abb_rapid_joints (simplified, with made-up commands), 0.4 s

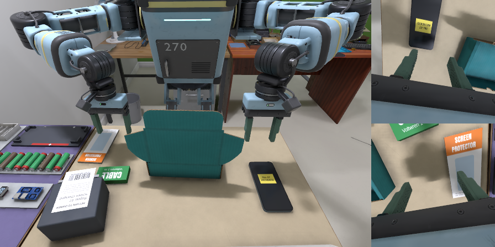R joints 115 50 -100 113 82 -78 65, 476 -231 892, 9 1 -100, -3 -100 -1, 87. L joints 121 42 -102 100 86 -77 59, 543 212 931, 15 0 -99, -1 -100 -1, 57. Torso joints 425. Base. Camera 949 25 1293, -79 -4 -62, -4 100 -1
T_ROB_R: MoveAbsJ [114.5,50.2,-100.3,112.7,81.6,-77.9,65.4], v10, fine, tool0;
T_ROB_R: g_MoveTo 87.1;
T_ROB_L: MoveAbsJ [121.1,41.7,-102.4,100.4,85.7,-76.9,58.9], v10, fine, tool0;
T_ROB_L: g_MoveTo 57.5;
Set_torso [425.1];
Set_base [0.0,0.0,0.0];

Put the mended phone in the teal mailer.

T_ROB_R: MoveAbsJ [114.2,61.2,-100.5,112.5,85.4,-79.3,53.7], v300, fine, tool0;
T_ROB_R: g_MoveTo 108.4;
T_ROB_L: MoveAbsJ [115.9,35.8,-101.7,78.5,91.6,-78.4,44.0], v300, fine, tool0;
T_ROB_L: g_MoveTo 102.5;
Set_base [-0.1,0.0,0.0];
